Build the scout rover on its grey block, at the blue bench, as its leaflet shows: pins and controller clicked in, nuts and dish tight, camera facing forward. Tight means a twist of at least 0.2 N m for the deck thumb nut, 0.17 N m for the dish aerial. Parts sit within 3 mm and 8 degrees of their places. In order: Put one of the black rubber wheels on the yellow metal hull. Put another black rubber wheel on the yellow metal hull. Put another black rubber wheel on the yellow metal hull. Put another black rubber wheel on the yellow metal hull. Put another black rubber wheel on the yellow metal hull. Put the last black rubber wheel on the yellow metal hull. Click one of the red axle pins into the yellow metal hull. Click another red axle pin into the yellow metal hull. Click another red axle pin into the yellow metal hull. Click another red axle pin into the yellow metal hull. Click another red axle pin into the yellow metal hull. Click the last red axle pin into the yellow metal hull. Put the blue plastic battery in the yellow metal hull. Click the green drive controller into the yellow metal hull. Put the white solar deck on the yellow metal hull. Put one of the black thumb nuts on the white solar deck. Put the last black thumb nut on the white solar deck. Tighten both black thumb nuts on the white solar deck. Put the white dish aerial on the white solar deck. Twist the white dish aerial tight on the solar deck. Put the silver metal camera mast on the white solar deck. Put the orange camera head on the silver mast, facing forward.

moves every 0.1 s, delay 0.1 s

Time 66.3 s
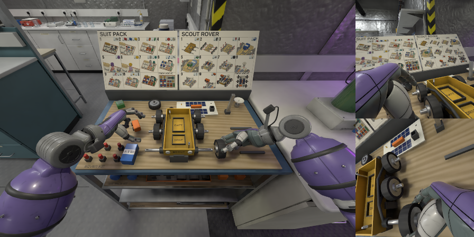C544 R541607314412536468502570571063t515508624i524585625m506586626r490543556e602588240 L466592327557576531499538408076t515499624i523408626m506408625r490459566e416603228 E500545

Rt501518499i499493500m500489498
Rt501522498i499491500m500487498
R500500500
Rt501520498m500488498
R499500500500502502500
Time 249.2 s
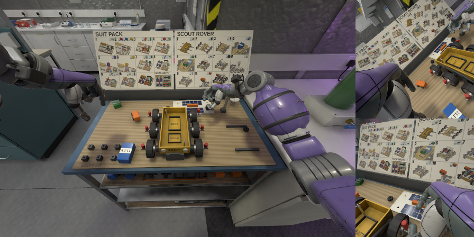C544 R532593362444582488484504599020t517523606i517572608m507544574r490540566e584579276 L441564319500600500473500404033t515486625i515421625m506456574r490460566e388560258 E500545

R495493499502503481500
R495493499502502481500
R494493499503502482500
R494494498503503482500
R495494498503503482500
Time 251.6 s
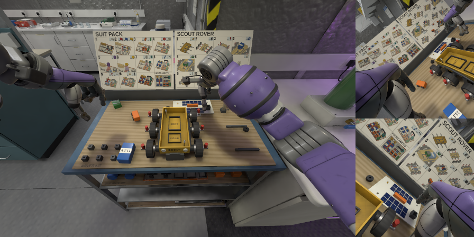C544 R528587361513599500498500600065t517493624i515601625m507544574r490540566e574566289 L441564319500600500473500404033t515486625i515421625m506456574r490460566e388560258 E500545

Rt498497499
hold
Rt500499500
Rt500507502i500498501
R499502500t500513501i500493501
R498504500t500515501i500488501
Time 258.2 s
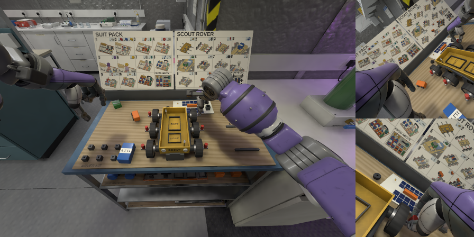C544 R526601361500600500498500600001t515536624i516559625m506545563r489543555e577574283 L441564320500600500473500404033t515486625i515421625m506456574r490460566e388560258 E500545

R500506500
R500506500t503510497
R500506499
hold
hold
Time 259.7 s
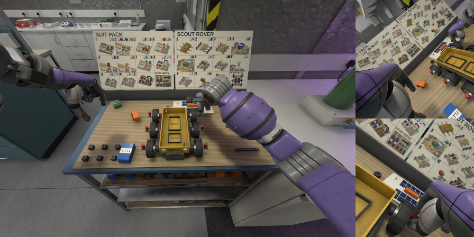C544 R526604361500600505498495600000t516538624i516559625m507545563r489543556e578577281 L441564320500600500473500404033t515486625i515421625m506456574r490460566e388560258 E500545

hold
R500508499499500500500
hold
Lt500502500i501496501m499500504
Lt500510501i503488502m499495523
Lt500519500i505479500m498472544
Lt501522498i506480498m499448544
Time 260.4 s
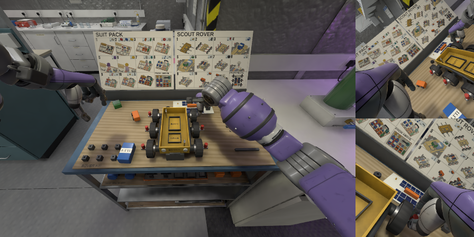C544 R526604361500600505498495600000t516538624i516559625m507545563r489543555e578577281 L441564320500600500473500404038t515489625i516416626m506457581r490460566e388560259 E500545

Lt501517497i506486497m498447526
Lm503465507
Lt500504499m502482500
Lm502492500
hold
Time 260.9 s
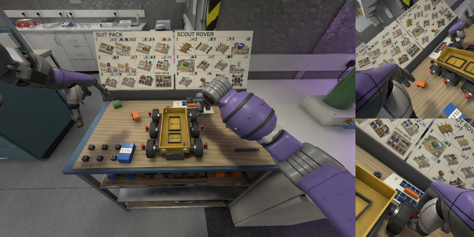C544 R526604361500600505498495600000t516538624i516559625m507545563r489543555e578577281 L441564320500600500473500404096t515512623i524394624m505398625r490460566e388560259 E500545

hold
R500506499t501514495i502485494 L502509500500499500500t500495502i500504502m500504500
R500504499t500501500i500498500 L504518499500497500500
R500501500t500499500i500501500 L507528498500495500500t500496501
R500499500t500498500i500501500 L509534497500494500500
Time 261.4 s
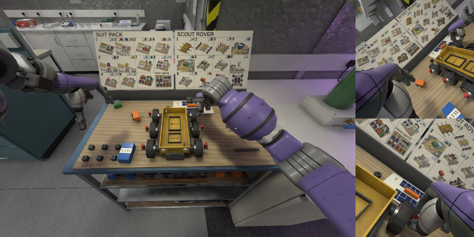C544 R526604360500600505498495600000t515537624i516560625m507545563r489543555e578577281 L442567319500600500475500403096t515509624i524397625m506397625r490460566e388562257 E500545

R500496500500501500500t500498500i500501500 L511543495500493500500
R500493499t500498500i500502500 L511547494500493500500
R502487498500500500500t500491500i500508499m500500502r500499503e505493503 L512550494500493500500
R505482494t500489500i500511499m500499507r501498506 L511547495500493500500
R512481486m500499505r501498508 L509542496500494500500
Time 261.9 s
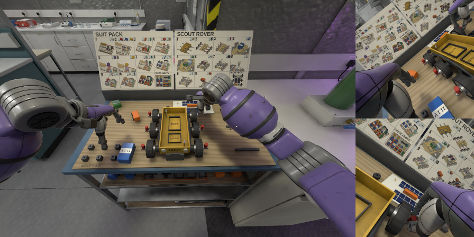C544 R527601360500600504499496600007t515533624i516564626m507545563r489543556e578575281 L447589317500600500487500401095t515508624i524398626m506398625r490460566e389571250 E500545

R520482477499500500500i500503500m500500506r501498506 L506535497500496500500
R527482469i500499500m500500505r500499504 L504528498500498500500
R529480465498500500500m500500505r500500503 L502520499
R531480462 L500511500
R531480462498499500500
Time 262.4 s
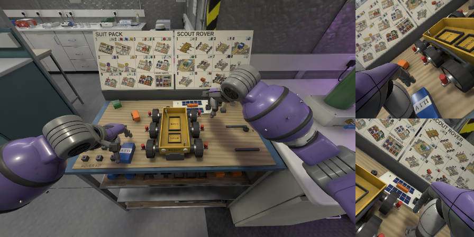C544 R536592349500600504499496600019t515524624i516571625m507544572r490540564e591573275 L450606315500600500494500400095t515508624i524398626m506398625r490460566e392579245 E500545

R532479462497500500500m500500501
R531479464e532483476
R526482469498500499500
R523485472
R517489479498500500500
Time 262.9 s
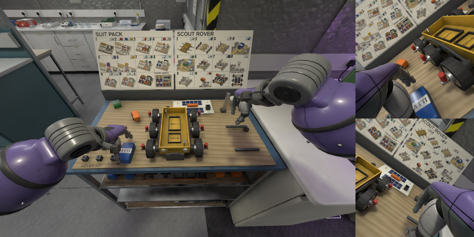C544 R553580328500600501499499600019t515524624i516571625m507544574r490540566e607566262 L450608315500600500494500400095t515508624i524398626m506398625r490460566e392579244 E500545

R513492485
R507496492
hold
hold
hold
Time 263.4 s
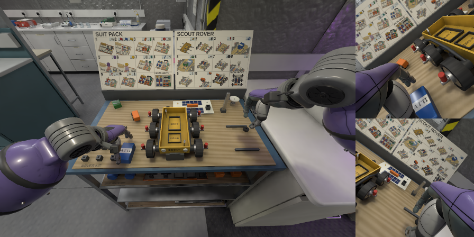C544 R559576321500600500499500600019t515524624i516571625m507544574r490540566e613562256 L450608315500600500494500400095t515508624i524398626m506398625r490460566e392579244 E500545

L501507500500499500500t500493500i500503500m500505500
L501513500t500487500i500509500m500511500
L501515499500499500500t500487500i500509499m500512500
L500513499t500495500i500509499m500510500
L500508500i500503500
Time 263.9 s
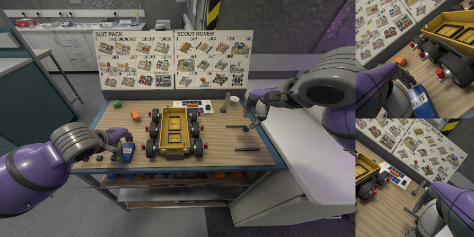C544 R559576321500600500499500600019t515524624i516571625m507544574r490540566e613562256 L450612315500600500495500400075t515497624i523407626m506407625r490460566e393581243 E500545

L500504500t500489500i500503501m500504500
Lt501471498i499509501m500510499r500500498
Lt503456492i499518500m500517497r500500497
Lt503453490i499521499m500521497
Lt503455490i499522499m500522496r500500497
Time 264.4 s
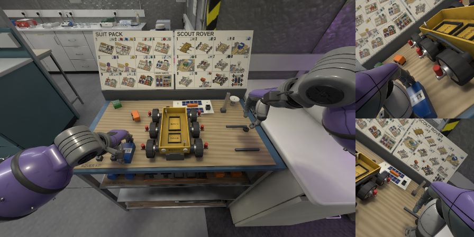C544 R559576321500600500499500600019t515524624i516571625m507544574r490540566e613563256 L451614315500600500495500400070t515494624i523409626m506409625r490460564e393581242 E500545

Lt503458491i499521499m500521497r500500497
Lt502463493i499518499m500519497
L500500500t502470496i499513500m500514498r500500497
L500493501t501480498i499509500m500510499
L500484501t500485500i499506501m500507500r500499497
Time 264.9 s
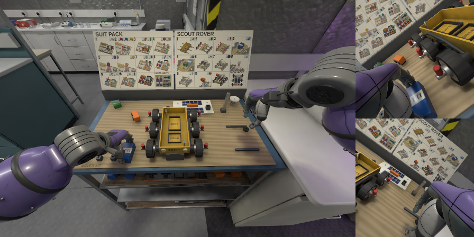C544 R559576321500600500499500600019t515524624i516571625m507544574r490540566e613563256 L450614315500600500495500400070t515494624i524409625m506409625r490460560e393581242 E500545

L500473501t500489500i500504500m500505500
L502466501501500501500t500491500i500504500r500499498
L504458502t501485499i500507500m500508499r499499499
L507455504501499501500t501472497i499513501m499514499r499499500
L518460511502499502500t503458492i498521500m499521497
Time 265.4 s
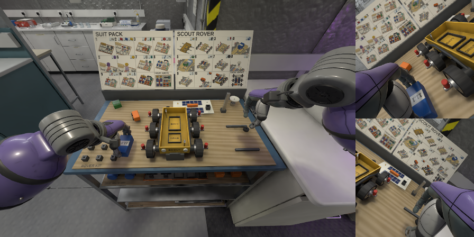C544 R559576321500600500499500600019t515524624i516571625m507544574r490540566e613563256 L451599316499600501495501400072t515495624i524408625m506408625r490458557e394578249 E500545

L530471519502499502500r500499500
L538483524502499502500t503460492
L542492526502498503500t502461492i499519499m500520497r500499499
L544497527503498503500t502465494i499518500m500518498
L544499527503499503500t501471496i500514500m500515498
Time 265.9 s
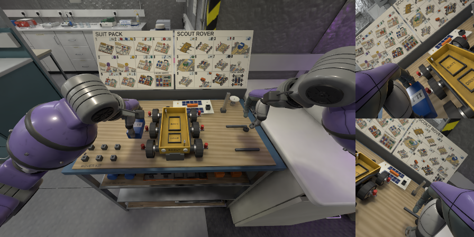C544 R559576321500600500499500600019t515524624i516571625m507544574r490540566e613562256 L467586325495600504498504400070t516493625i523409626m506409625r489457557e411579271 E500545

L544500527503499502500t501478498i500511500m500511499e539494528
L543500528503499502500t500484499i500507500m500508499
L541502526503499502500t500488500i500505501m500506500
L540505525503499502500t500489500
L530513518503498502500t500482499i500509500m500510499
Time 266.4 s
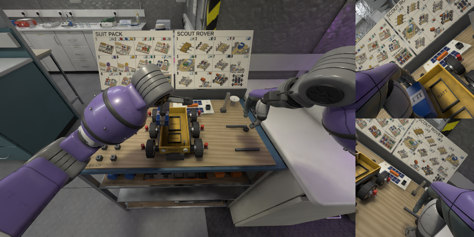C544 R559576321500600500499500600019t515524624i516571625m507544574r490540566e613562256 L489586340490599508500508400072t516494624i524408625m506408625r489456556e433576286 E500545

L518520511503498502500t501471496i499514500m500515498r500501501
L507522505t503457491i498522499m500522496
L502518502t503455490m500522496
L500510500t502458491r500500499
Lt502462493i499519500m499520498
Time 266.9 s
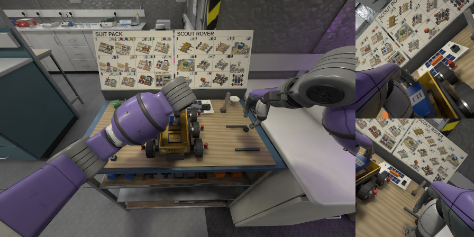C544 R559576321500600500499500600019t515524624i516571625m507544574r490540566e613562256 L498595346487599511502511401070t516493625i523409625m506409625r489457557e441578286 E500545

Lt501468495i499516500m499516498r500499499
Lt501476497i500512500m500512499
L500500500t500484499i500508501m500508500
L499502500500501501500t500489500i500505501m500506500
L499503500t500489500
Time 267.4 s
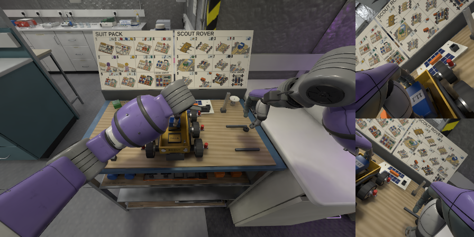C544 R559576321500600500499500600019t515524624i516571625m507544574r490540566e613562256 L498596346487599511502511401071t516494625i524408625m506408625r489457556e441578286 E500545

L499504500501501501500t500484499i499508500m500509499
L500504499t501472497i499514500m500515498r500501501
L501502498t502457491i499521499m500522496
L502500498t503454489i499523499m500523496
L504500497t503456490i499522499
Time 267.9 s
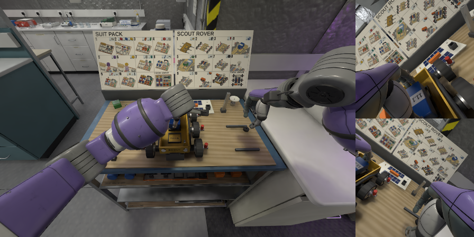C544 R559576321500600500499500600019t515524624i516571625m507544574r490540566e613562256 L498598345486598512500512401070t515494624i524409626m506409625r489457556e440579285 E500545

L504500497499500499500t503459491i498521499m499521497r500499499
L501501499497500496500t502465494i498517500m499518498
L498503500494501493500t501473496i499514500m499514498
L497503501494501492500t501481498i500510500m500511499e493500498
L498502501495501494500t501487499i500508500m500508499
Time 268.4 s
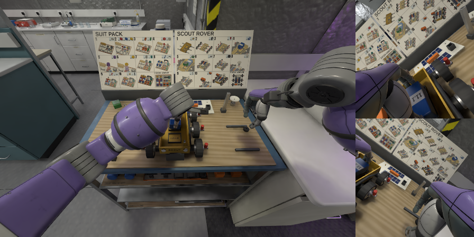C544 R559576321500600500499500600019t515524624i516571625m507544574r490540566e613562256 L499598345491599508500508400070t515493625i523408626m506408625r489457556e440580284 E500545

L499502501496500495500t500491500i500506501m500507500
L498502501497500495500t500493500i500505501m500506500
L498502501t500491500i500507501m500508500r500501501
L498503501499501499500t501482499i500511500m500512499
L499504501t501468496i499517500m500518498r500501502
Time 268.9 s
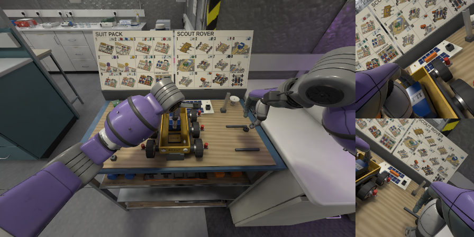C544 R559576321500600500499500600019t515524624i516571625m507544574r490540566e613562256 L498600346500600502500502400072t515494624i523407626m506408625r489457556e438581284 E500545

L499504501t503455490i499523499m500523496r500500501
L499502500t502457491m500522497
L499501500t502459492i499520499m500520497r500499499
Lt501463493i499518499m500519497
Lt501469495i499515500m500515498
L500500500t500476497i499511500m500512499r500500499
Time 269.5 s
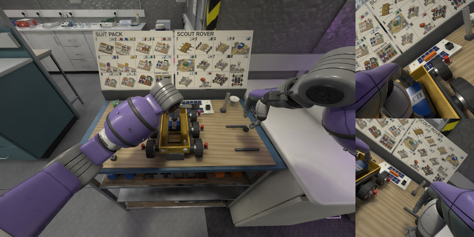C544 R559576321500600500499500600019t515524624i516571625m507544574r490540566e613562256 L497601346500600501500501400070t516494624i524409625m506409625r489457556e437581283 E500545

hold
hold
hold
L500499500500500500500
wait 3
L500500500t500477498m500512499
L500501500t500489500i500505501m500506500
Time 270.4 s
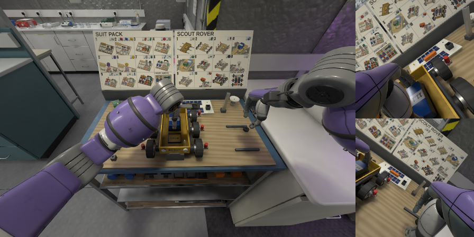C544 R559576321500600500499500600019t515524624i516571625m507544574r490540566e613562256 L498601346500600501500501400071t516494624i524408625m506408625r489457556e437581283 E500545

L499501500t501500500i500499500m500500501
Lt500501500m500499500
L499499500t500501500i500498500m500498500
L500497500t499502500i500498500m500498500
L500493500t500503500i500497500m500497500
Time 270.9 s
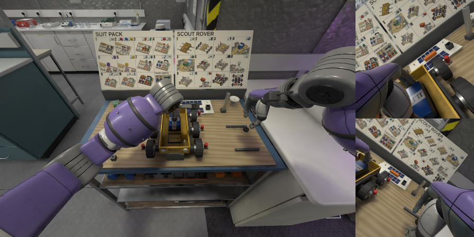C544 R559576321500600500499500600019t515524624i516571625m507544574r490540566e613562256 L497601346500600501500501400076t516496624i524406625m506406626r489457556e437581283 E500545

L500488500t499506500i500497500m500496500r500502504
L500484499t500504500i500499500m500499500r500501505
L497480497i500502500m500501500r500501505
L492479495t500499500i500503500m500503500r500501506
L487480492
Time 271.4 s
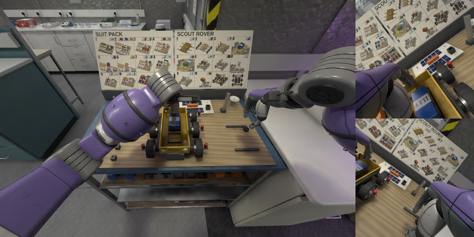C544 R559576321500600500499500600019t515524624i516571625m507544574r490540566e613563256 L496593345500600501500501400082t516502624i524405625m506404626r489458561e438579285 E500545

L485483490r501501504
L487486491
L490490494
L495494497
hold
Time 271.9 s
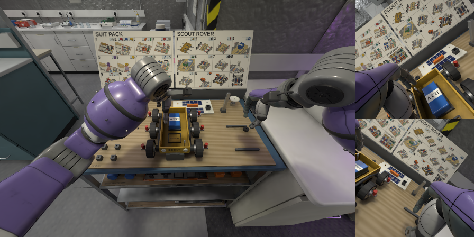C544 R559576321500600500499500600019t515524624i516571625m507544574r490540566e613563256 L490586341500600502500502400080t515501624i524406625m506406626r490460566e433577285 E500545

hold
hold
B502501502
B507504505
B510505507
hold
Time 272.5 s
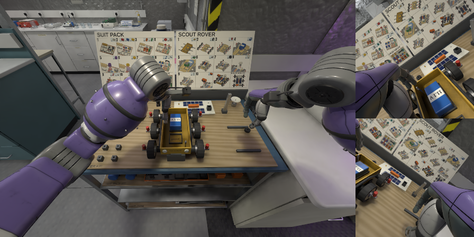C544 R559576321500600500499500600019t515524624i516571625m507544574r490540566e613563256 L490585341500600501500501400080t515501624i524406625m506406626r490460566e433577285 E500545

hold
hold
L501499497
hold
hold
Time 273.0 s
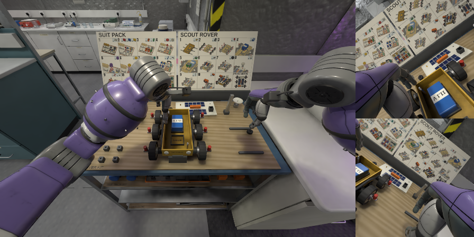C544 R559576321500600500499500600019t515524624i516571625m507544574r490540566e613563257 L490586341500600501500501400080t515501624i524406625m506406626r490460566e433577286 E500545

hold
hold
L493502505500498500500t500494500i500505500m500504500
L484504512501497500500
L475506518501495500500i500505500m500505500
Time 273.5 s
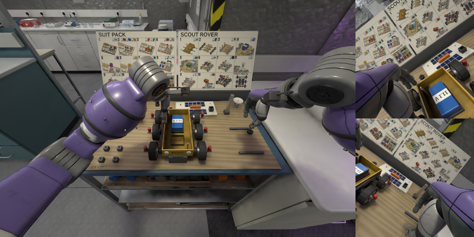C544 R559576321500600500499500600019t515524624i516571625m507544574r490540566e613562256 L489586342500600501501501400078t515500624i524407625m506407626r490460566e432577285 E500545

L469507521501493500500t500494500
L462509526501492501500t499499500
L459510529501492501500
L456511531502491500500
L457510530502490500500
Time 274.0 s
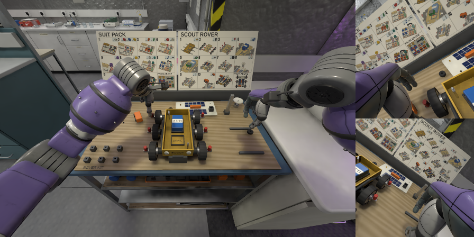C544 R559576321500600500499500600019t515524624i516571625m507544574r490540566e613563256 L470590355499600503514503401067t515494624i524412625m506411626r490460566e425576283 E500545

L457510530502490501500t500501500
L457510531502491501500e491492501
L457510531502491501500e493491502
L456510531502491500500e497491504
L457510530503491500500e500491506
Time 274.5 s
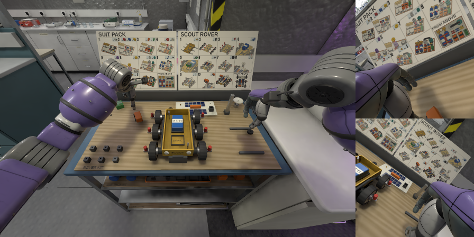C544 R559576321500600500499500600019t515524624i516571625m507544574r490540566e613563256 L447596372497600505531505405068t515495624i524412625m506412626r490460566e420572283 E500545

L457510531503490501500
L458510531502490501500
L460510530502491501500
L466512525502493501500
L473515520502494501500
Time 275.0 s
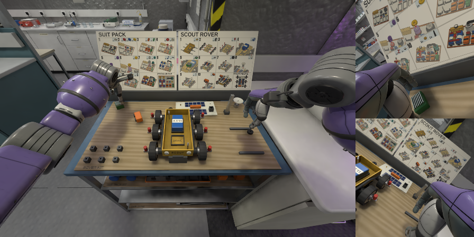C544 R559576321500600500499500600019t515524624i516571625m507544574r490540566e613563256 L424602388496600507547508412068t515495624i524412625m506412626r490460566e423566288 E500545

L485517512
L494516506
L499510502501499500500
hold
L501501500
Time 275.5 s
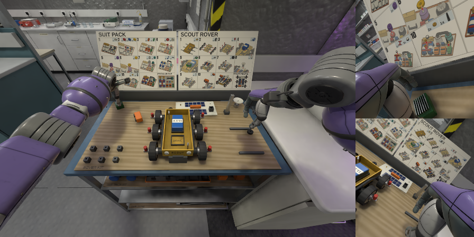C544 R559576321500600500499500600019t515524624i516571625m507544574r490540566e613563256 L418609392496600508551509414068t515495624i524412625m506412626r490460566e429562292 E500545

hold
hold
hold
L499507500t500493500i500506500m500506499
L499513499501500501500t500488500i500511500m500511499
L500515499t500487500i500512500m500512500
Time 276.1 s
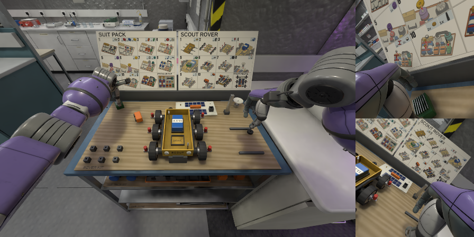C544 R559576321500600500499500600019t515524624i516571625m507544574r490540566e613563256 L418610392495600508551509414066t515494624i524413625m506413625r490460566e429562292 E500545

L500512500t500494500i500507500
L500508500t501491499i499505499m500504499r500500499
Lt502476495i499511498m500510497r500500497
Lt504462488i498518496m499517494
Lt504461486i498520495m499519494r500500497
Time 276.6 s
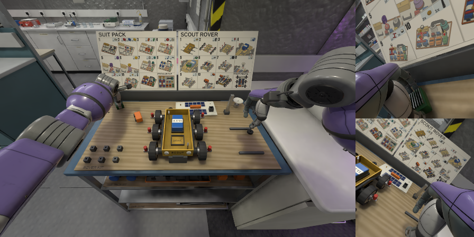C544 R559576321500600500499500600019t515524624i516571625m507544574r490540566e613563256 L418615392495599509551510414042t515481624i523424625m506424625r490460565e430564291 E500545

Lt504460485i498522494m499521493r500500497
hold
Lt503463487i498522495m500520494r500500497
Lt503467489i499518496m500517495
L500500501t502474493i499514498m500513497r499499497
